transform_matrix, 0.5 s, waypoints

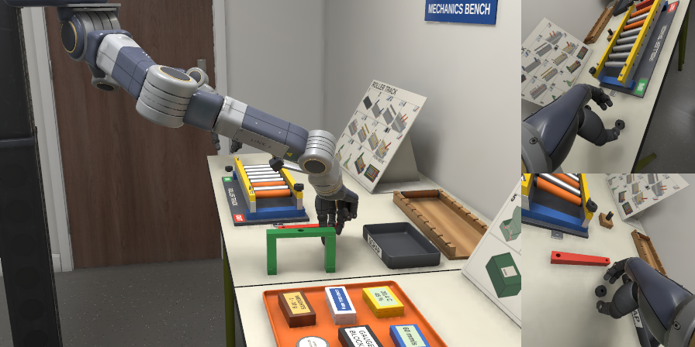R 532 -440 33, 0 0 -100, 72 70 0, 44, tips 15 17 125, 23 77 125, 6 77 125, -10 40 66, -21 39 59. L 481 217 83, -1 0 -100, -66 75 0, 44, tips 15 -17 124, 24 -76 125, 6 -76 125, -10 -41 66, -22 -39 59. Base. Camera 16 -1517 511, 30 91 -28, 95 -32 -2
right matrix: -0.695 0.719 0.004 0.532 0.719 0.695 -0.001 -0.440 -0.003 0.002 -1.000 0.033; gripper: 0.044; thumb: 0.015 0.017 0.125; index: 0.023 0.077 0.125; middle: 0.006 0.077 0.125; ring: -0.010 0.040 0.066; little: -0.021 0.039 0.059
left matrix: -0.752 -0.659 -0.006 0.481 -0.659 0.752 -0.001 0.217 0.005 0.003 -1.000 0.083; gripper: 0.044; thumb: 0.015 -0.017 0.124; index: 0.024 -0.076 0.125; middle: 0.006 -0.076 0.125; ring: -0.010 -0.041 0.066; little: -0.022 -0.039 0.059
base: 0.000 0.000 0.000

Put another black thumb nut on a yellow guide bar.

right matrix: -0.696 0.719 0.003 0.532 0.719 0.696 -0.002 -0.440 -0.004 0.001 -1.000 0.033; gripper: 0.045
left matrix: -0.338 -0.941 -0.001 0.492 -0.941 0.338 0.003 0.224 -0.002 0.001 -1.000 0.033; ring: -0.010 -0.040 0.066; little: -0.021 -0.039 0.059
